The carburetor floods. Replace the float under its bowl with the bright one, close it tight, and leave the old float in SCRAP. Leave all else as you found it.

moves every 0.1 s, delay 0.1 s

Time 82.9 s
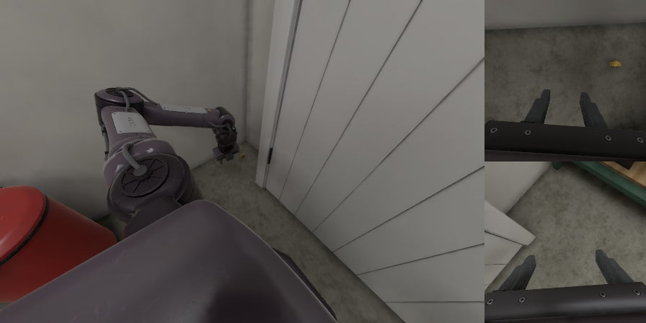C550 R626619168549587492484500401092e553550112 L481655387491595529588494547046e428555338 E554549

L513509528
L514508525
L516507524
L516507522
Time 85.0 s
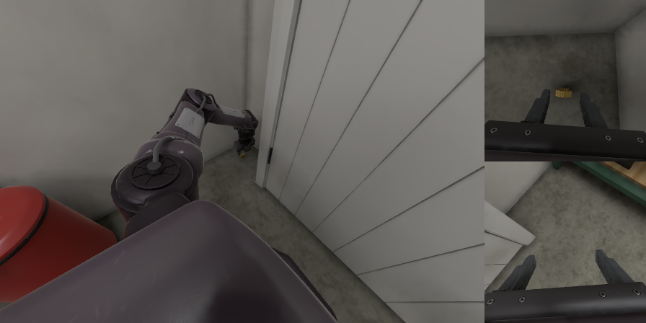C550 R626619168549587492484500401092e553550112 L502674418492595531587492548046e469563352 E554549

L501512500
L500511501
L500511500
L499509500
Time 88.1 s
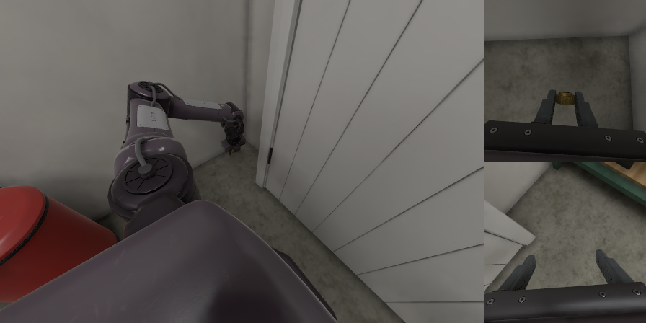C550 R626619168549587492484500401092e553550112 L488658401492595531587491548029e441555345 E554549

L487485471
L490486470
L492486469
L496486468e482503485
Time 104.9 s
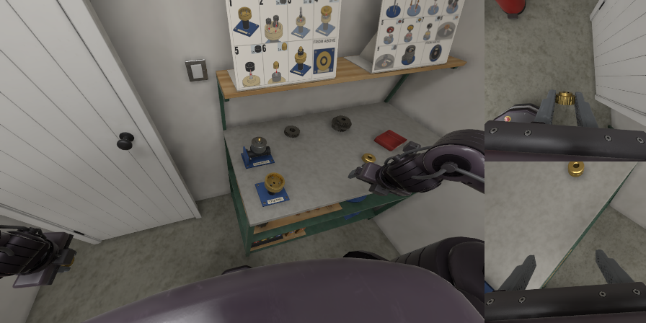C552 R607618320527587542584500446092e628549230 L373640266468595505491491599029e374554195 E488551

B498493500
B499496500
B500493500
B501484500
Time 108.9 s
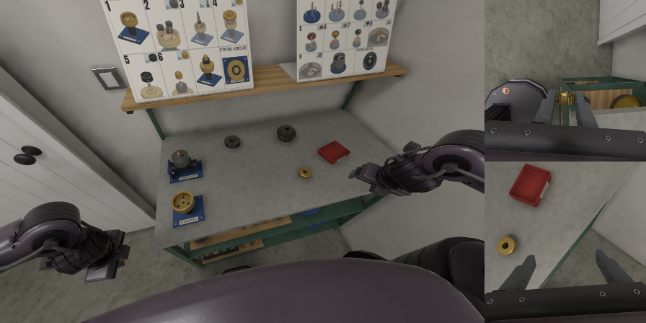C552 R607618320527587542584500446092e629549230 L410646270478597507486490598029e370554221 E488551

L540504505501499496500e506502549
L540503505501499496500e512500552
L540502506501498495500e515494551
L540502507502497494500e516493546
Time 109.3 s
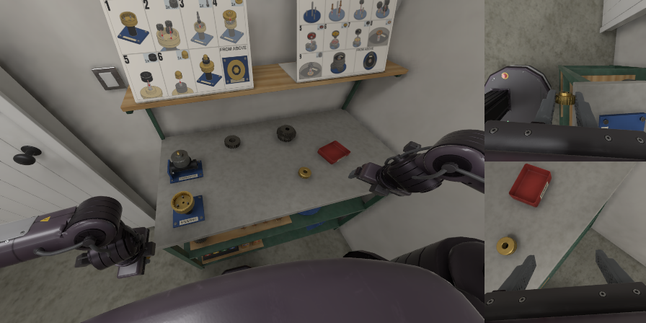C552 R607618319527587542584500446092e629549230 L428648272484598508483489598029e373555243 E488551

L540502507503497492500e515499533
L540501507503497491500e513505525
L540500508503497490500e514505524
Re500500502 L540500510503497491500e515506524
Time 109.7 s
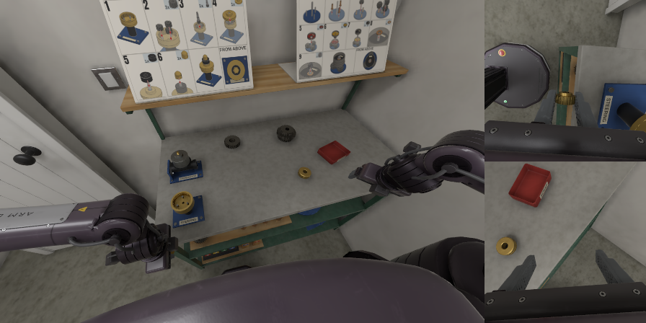C552 R607617319527587542584500445092e629549229 L448648276497599512477487596029e381553262 E488551

L539499511503497491500e515507520
L540498511503497491500e515507520
L539499510503497491500e515509518
L539498511503496491500e514512516
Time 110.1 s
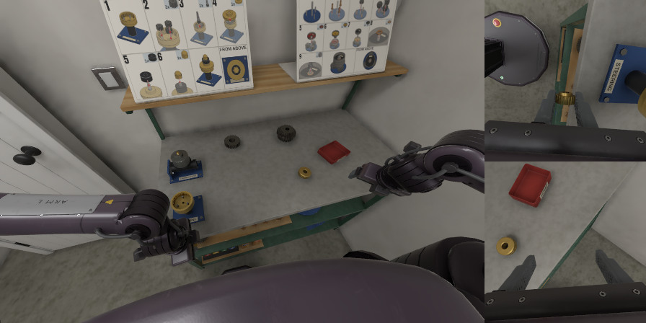C552 R607618319527587542584500446092e628549229 L463649280507599516471487595029e387557270 E488551

L539498512503496490500e514514512
L538499512503497490500
L538498514503497490500
L537498517503496490500
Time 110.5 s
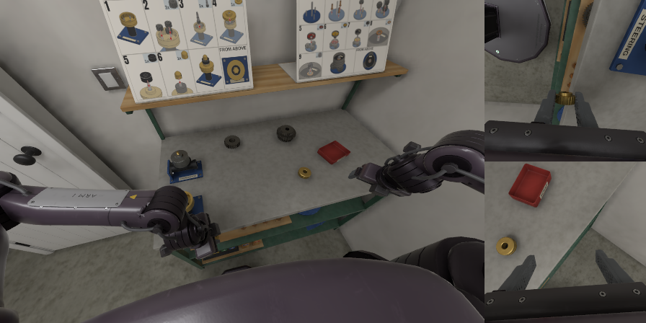C552 R607618319527587542584500445092e628549229 L481648286520596520464488593029e394563276 E488551

L535498519503496490500
L532499519504496490500e509508506
L530498521504496489500
L528498523504496488500
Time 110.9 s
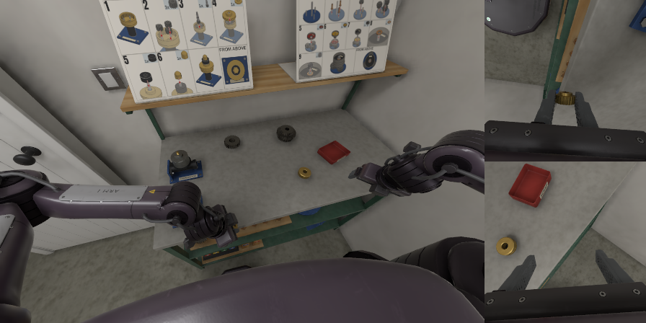C552 R607618319527587542584500445092e628549229 L497648296534590527456490589029e400568280 E488551

L526498525504496488500
L523499526504496488500
L522499528504496488500
L520498529504496489500e504509500
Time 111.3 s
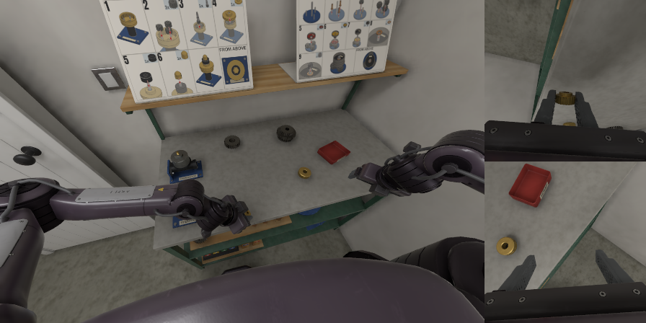C552 R607618319527587542584500446092e628549229 L508648306546582533450493586029e401573279 E488551

L519498529504496489500e506509501
L519500529504496488500e505512499
L518502526504496488500e508514499
L513507519503497491500
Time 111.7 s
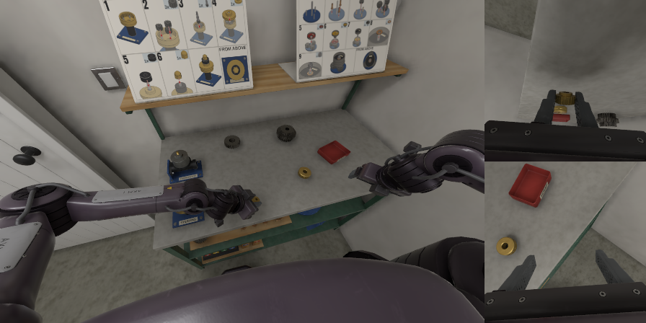C552 R607618319527587542584500446092e628549229 L517648320557571541444498583029e403577279 E488551

L507513512
L503516505501499498500
L500516501
L499513498
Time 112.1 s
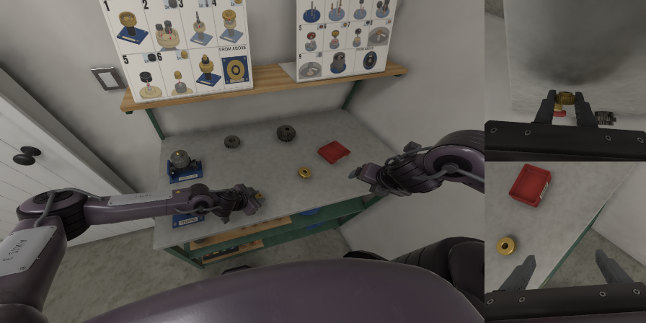C552 R607618319527587542584500446092e628549229 L520654325560567544441500581029e406583278 E488551

L499508498
L499504498
L499501499
hold
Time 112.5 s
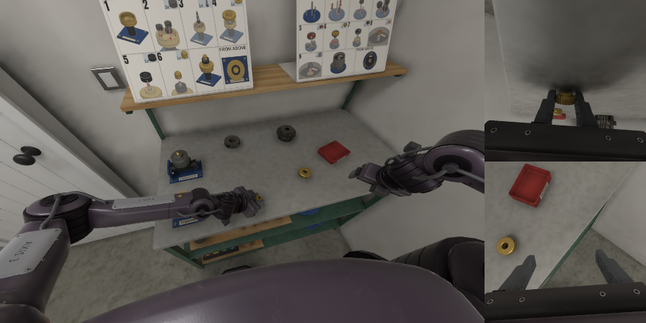C552 R607618319527587542584500445092e628549229 L520657325560567544441500581029e407585278 E488551

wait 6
L499499499500500500518
hold
hold
L499499498
hold
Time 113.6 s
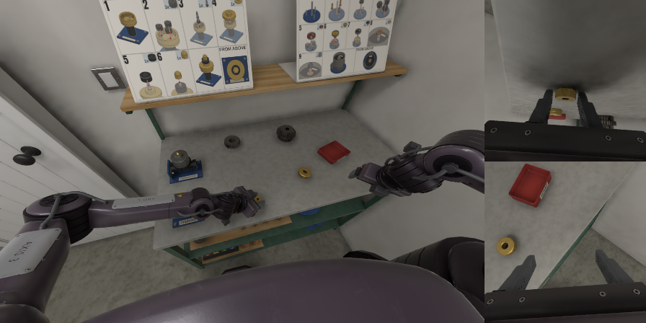C552 R607618319527587542584500446092e628549229 L520657325560567544441500581045e407585278 E488551

hold
hold
hold
L498499499498500503500
L498498499495500507500
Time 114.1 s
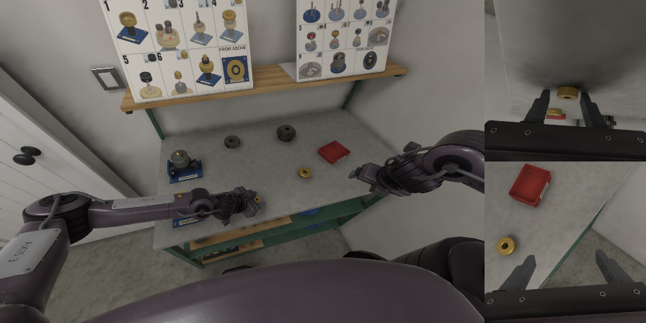C552 R607618319527587542584500446092e628549229 L520657324560567543441500581047e407585278 E488551

L498498498492500511500e517487517
L497499498490500514500
L497498498489500516500
L496498497488500516500
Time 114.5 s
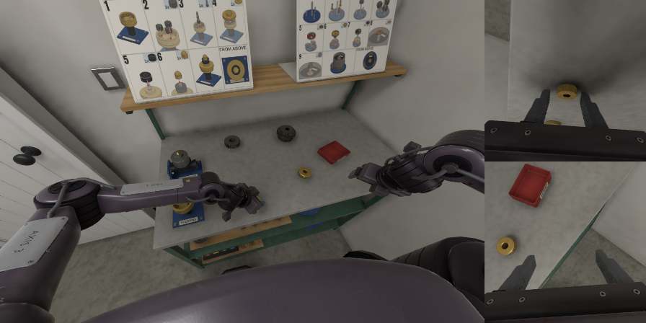C552 R607618319527587542584500445092e628549229 L519657324544584532441500581047e416579285 E488551

L496499497488500516500
L496500497488500516500
L497501497489500516500
L496502497489500516500
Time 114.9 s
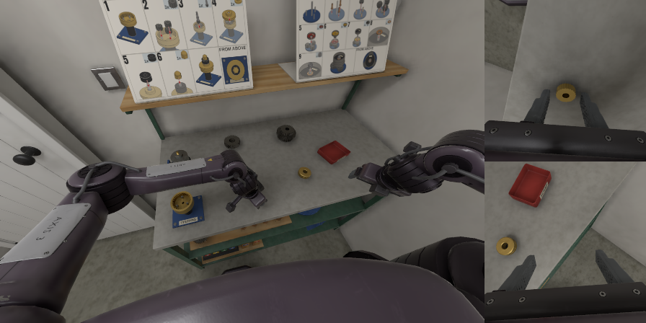C552 R607618319527587542584500445092e628549229 L517657323525595518441500581047e427576291 E488551

L496502497489501515500e546486509
L496502497490500513500e542485506
L497501498493500510500e535487503
L498500498496500507500
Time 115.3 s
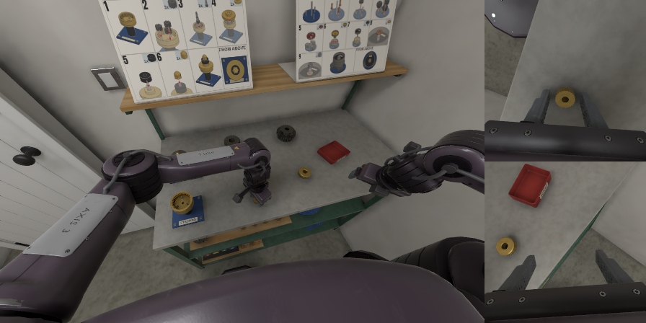C552 R606618319527587542584500445092e628549229 L516658323505600503441500581047e445570294 E488551

L498500498498500503500
L498500499499500501500
hold
hold
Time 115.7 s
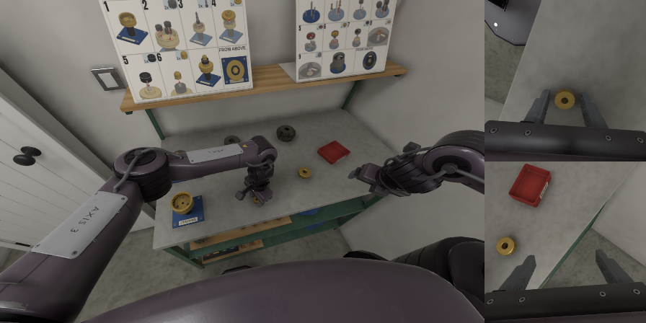C552 R606618319527587542584500446092e628549229 L516659323500600500441500581047e451569294 E488551

L500499499500500500470
hold
L499499498
hold
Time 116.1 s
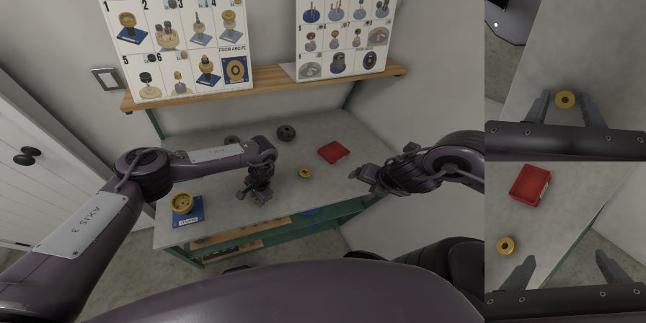C552 R606618319527587542584500446092e628549229 L516659323500600499442500581047e452569294 E488551

hold
hold
hold
hold
L499498499e502495501
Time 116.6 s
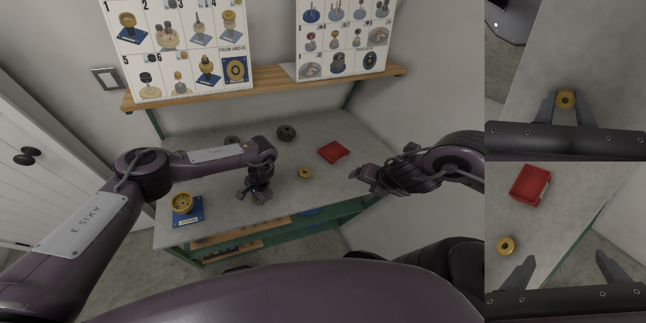C552 R606618319527587542584500446092e628549229 L516659322500600499441500581029e451569294 E488551

L499491499e501489502
L500482499e501481503
L498476499e498476503
L496474498501500500500e496475503
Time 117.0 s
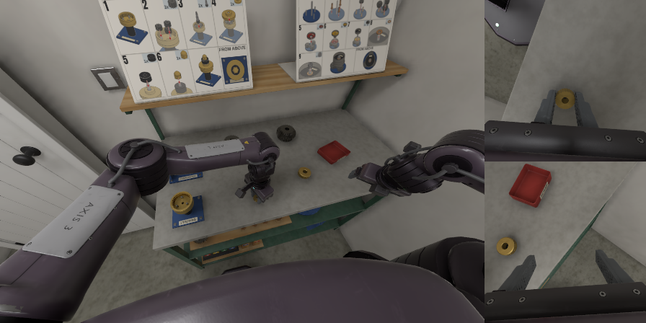C552 R606618319527587542584500446092e628549229 L516653323500600500442500581029e451564295 E488551

L491473499501498500500e493473503
Re500502502 L485473499502495500500e489468502
L479475499503493501500e485465500
Re500498502 L475476499504492501500e482466498
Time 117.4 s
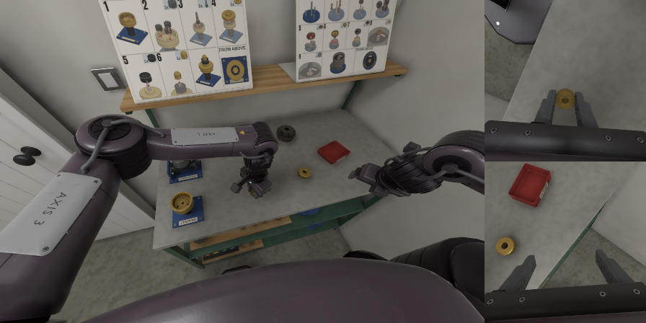C552 R606619319527587542584500446092e628550229 L510641323499600503436497577029e445547297 E488551

L472478499504491500500e480469496
L471479499504490500500e476472494
L470481499505490500500
R498499499 L470481499505490500500e477482492
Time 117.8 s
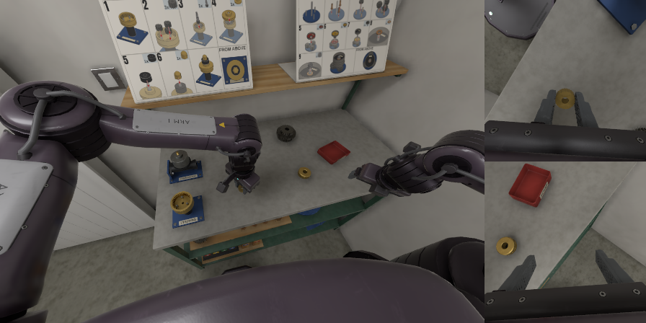C552 R606618319527587542584500446092e628549229 L499633323498600509427493568029e437537295 E488551

R488499502500497500500e502496511 L469482500505490500500e479478490
R475499505501494500500e503493522 L469483499505490500500e476481489
R460499509501491500500 L468484499505490500500
R449499512501489500500 L467485500505490500500
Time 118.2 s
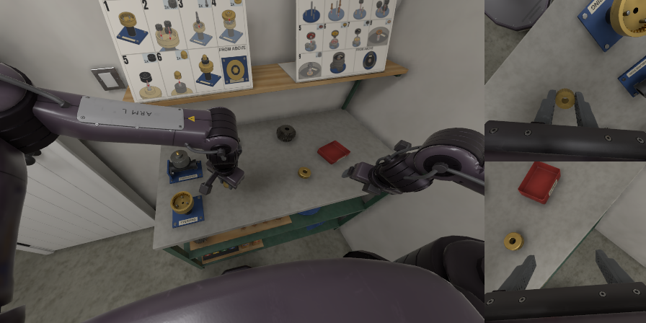C552 R599618321525586544587500451092e629547233 L486625323497599516417488555029e425529291 E488551

R445500513501488500500 L467485500505490499500
R448500513501488500500 L469486499505490499500
R460499508500491500500 L477489499504492499500
R473499505500494500500 L484493498503495500500
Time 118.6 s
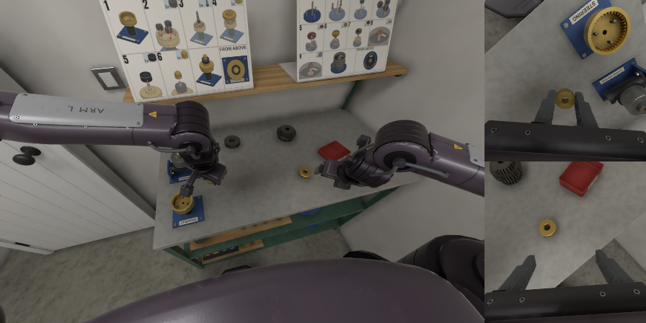C552 R577618327516586548594501467092e629550255 L473619323495597523410486541029e413526284 E488551

R479499504501495500500 L488494499502496500500
R480499503501495501500 L489494499502496500500e492496494
R478499504500495500500e492496524 L487494499502496499500e491495492
R468499507500493500500e485490537 L480492498503494499500
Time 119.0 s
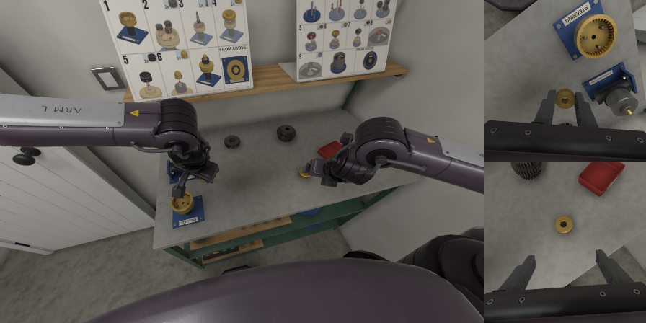C552 R567619329511586550597502475092e626552269 L467617323494596526407485534029e407524280 E488551

R453498512501490499500e475486552 L471490499505492498500
R445499513501488499500e469483553 L466488500506490498500
R443500511501487500500e465480548 L465489499506489498500
R445499511501488501500e461473542 L467488499506490498500
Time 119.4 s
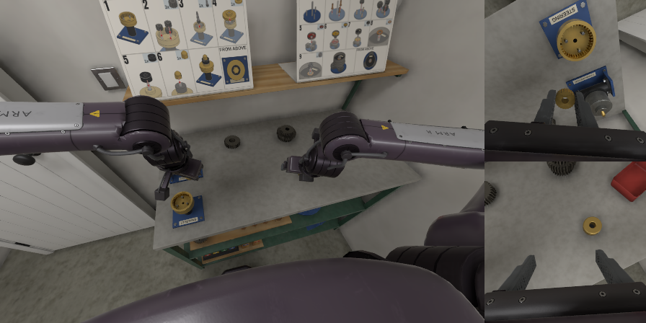C552 R548619334505585552599501489092e617547286 L456613324493594532403485521029e399523273 E488551

R446499511501488501500e460475536 L468489498506490497500
R446498512501487500500e459485532 L467489499506489497500
R446499511501487500500e460494528 L466491499506490497500
R445499512501488501500e462498524 L466493500506490497500
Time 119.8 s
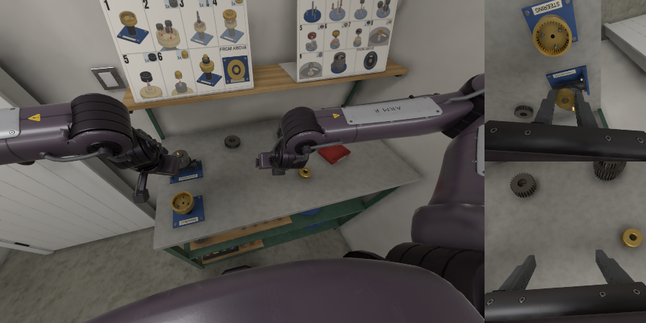C552 R521618341494585553599501511092e596536306 L439608324491591540401489503029e385525259 E488551

R445500512501488501500e462500521 L466495499506490497500
R446499511501487501500e463501517 L467497499507490497500
R447499511501487501500 L467499499507490496500
R447499512501487501500 L473500499506491497500
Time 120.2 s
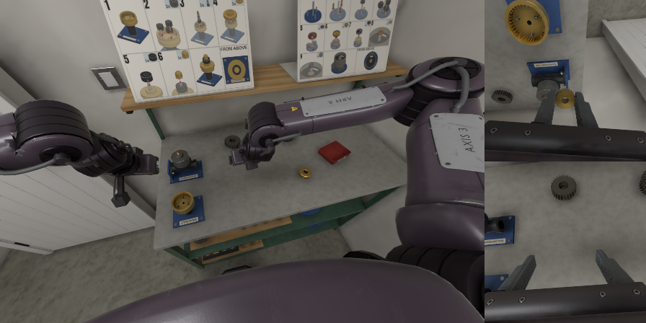C552 R498618347483584552596501529092e579536314 L425607324490588547401496487029e377531244 E488551

R447499511501488500500 L480500499504494498500
R448500511501488500500 L490500499502497499500
R448499512501487501500 L497499499
R448499512501487501500
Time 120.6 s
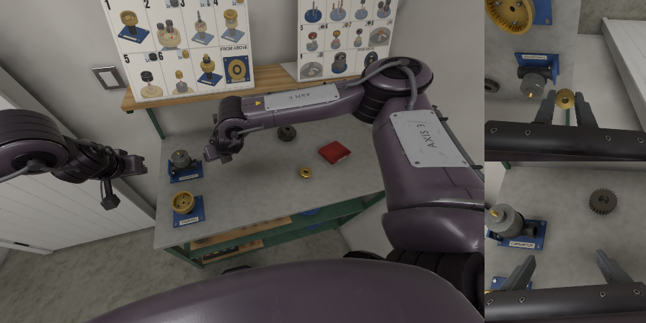C552 R477619352475584549590501544092e567537317 L419607324489586550402498481029e375535239 E488551

R448499512501488501500
R448499511501488501500 L502499499501500500500
R448499511502487501500 L501499499
R450500511502487501500
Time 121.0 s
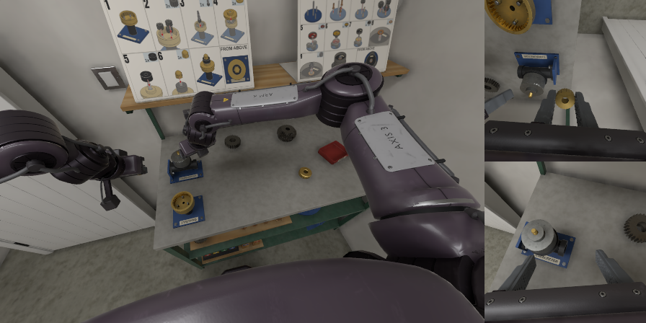C552 R453619357466583544580501561092e550540318 L419607324489586551402498481029e374535239 E488551

R453502510501488501500
R466511508501492501500
R483522504501496500500
R496528501
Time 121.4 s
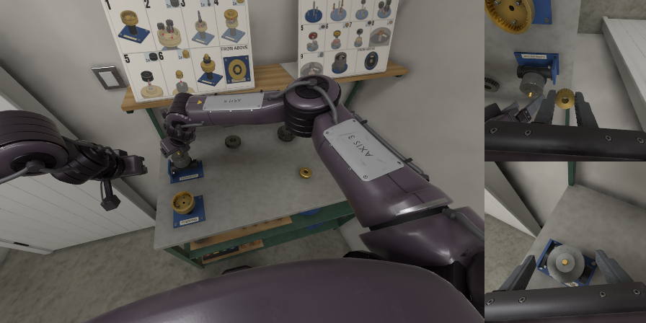C552 R435623362459582540570500572092e535544316 L419607324489586551402499481029e375535239 E488551

R502527500500500501500
R503524500
R502519499
R501511499
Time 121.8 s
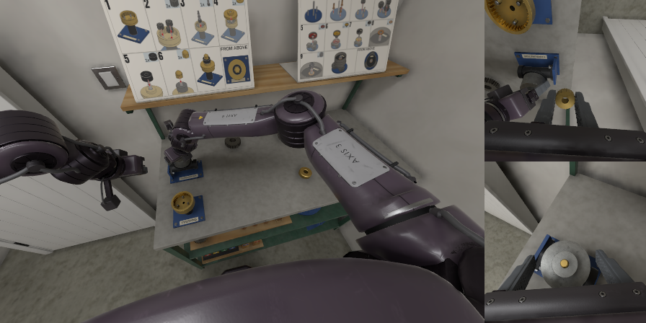C552 R434635362459582539569500572092e531552315 L419607324489586551402498481029e375535239 E488551

R501503499
R502500499
hold
hold
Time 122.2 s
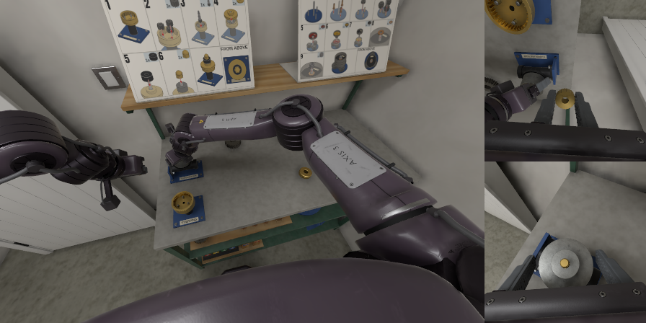C552 R434636362459582540569500572092e531553315 L419607324489585551402499481029e375535239 E488551

hold
R502499499 L502499499
R503499499 L503499499
hold
hold
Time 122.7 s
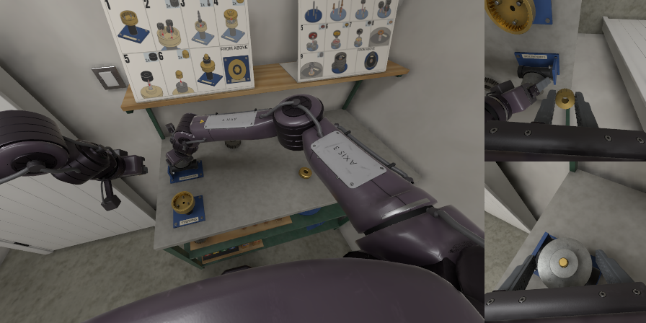C552 R434636362459582540569500572092e532553315 L419607324489586551402499481029e375535239 E488551

hold
hold
R501499498
R500499498500500500470
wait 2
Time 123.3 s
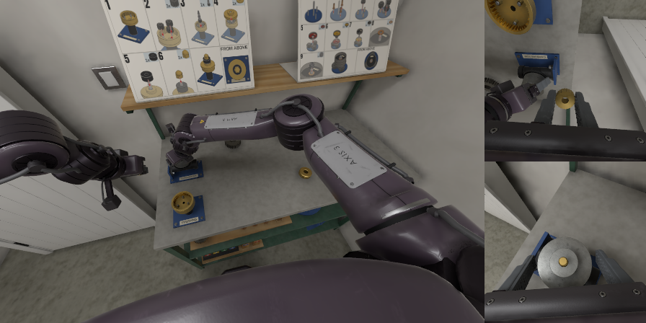C552 R434636362459582540569500572092e531553315 L419607324489586551402499481029e375535239 E488551

R502499499
hold
hold
R502497499
R502488499500500500491
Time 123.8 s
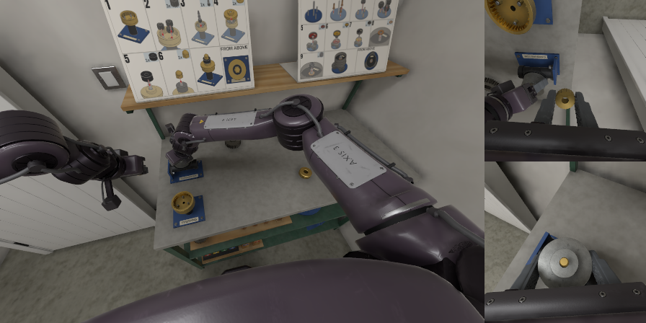C552 R434636362459582539569500572070e531553315 L419607324489586551402499481029e375535239 E488551

R501478499
R501470499 L502498499
R502465498
R503464498
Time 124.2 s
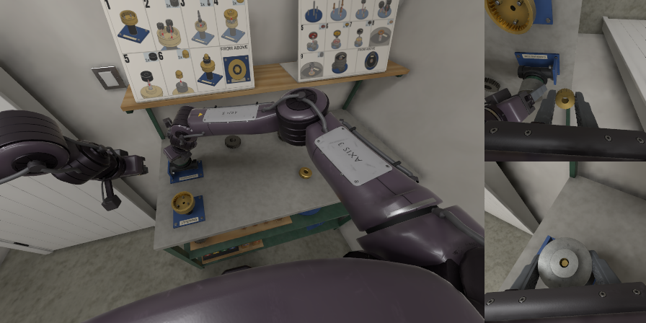C552 R434629362459582539569500572070e533549315 L419607324489586551402499481029e375535239 E488551

R507467499e504481500
R522479499500503500500
R539490499500506500500
R550501498500508501500
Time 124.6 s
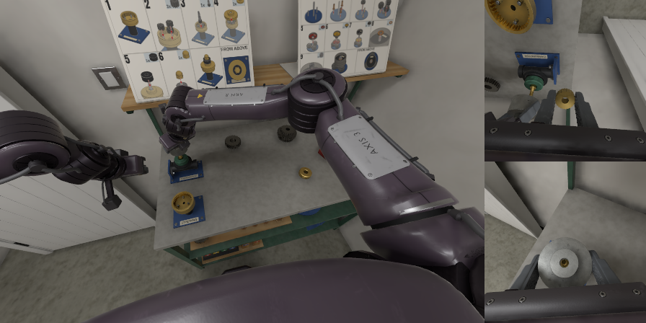C552 R439617362460582540571500571070e538541316 L420607324489585551402499481029e375535239 E488551

R554508498500508500500
R552517498500507500500
R547523498500507500500
R544530497500507500500e529511500
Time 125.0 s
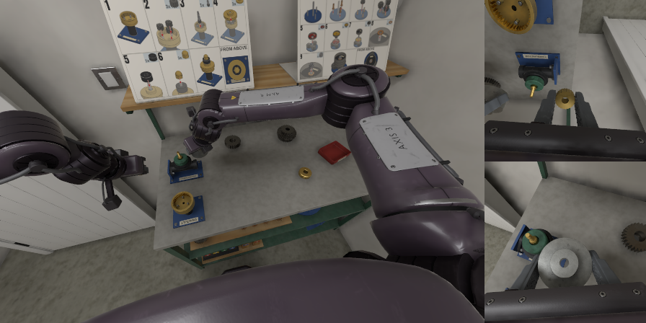C552 R460620361464582545578500562070e556542318 L419607324489586551402498481029e374535239 E488551

R541534498500506500500
R539537498500506500500
R538537498500505500500
R534536498500505500500
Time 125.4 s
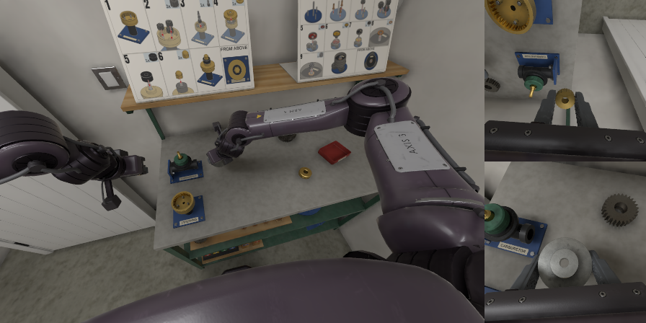C552 R478635360469582548584500554070e569547318 L419607324489586551402499481029e375535239 E488551

R527534498500504500500
R516530499
R507524499500501500500
R502517499e492507501
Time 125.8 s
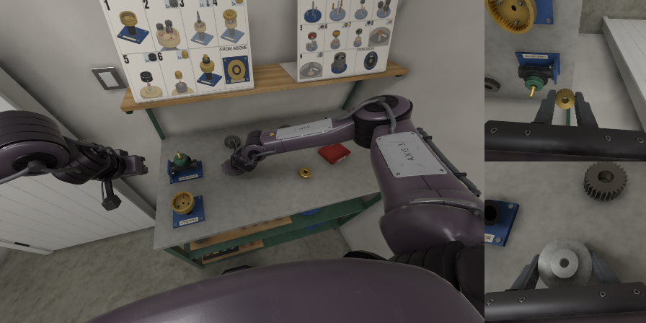C552 R489651360471582549587500550070e575555317 L419607324489585551402498481029e374535239 E488551

R501510499
R501503499
R501500498
hold
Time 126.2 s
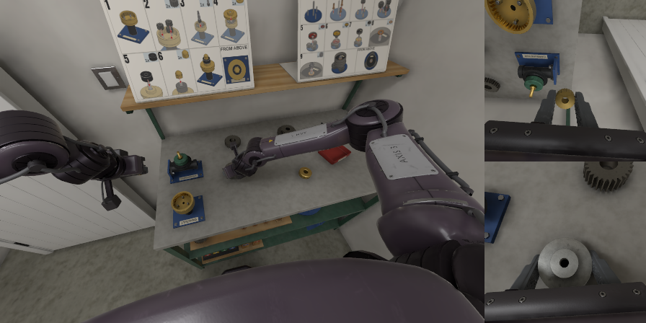C552 R490656360472582549587500549070e573557317 L419607324489586551402499481029e375535239 E488551

hold
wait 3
R500499499
hold
hold
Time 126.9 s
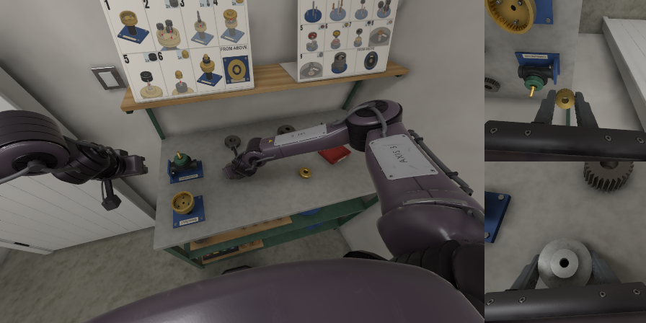C552 R489656360472582550587500549070e573557317 L419607324489586551402498481029e374535239 E488551

hold
R501499499500500500515
hold
hold
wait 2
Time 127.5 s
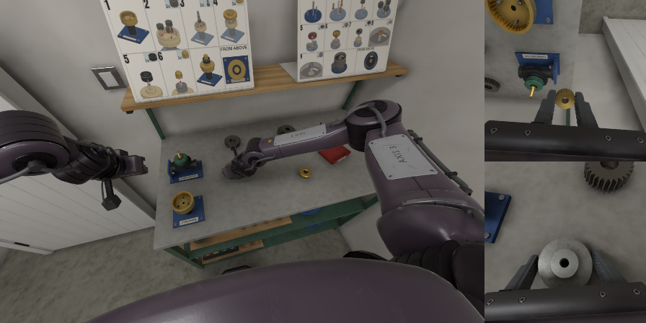C552 R489656360472582550587500549085e573557317 L419607324489586551402498481029e374535239 E488551

hold
R502494499
R503485497
R504472494
R505460491
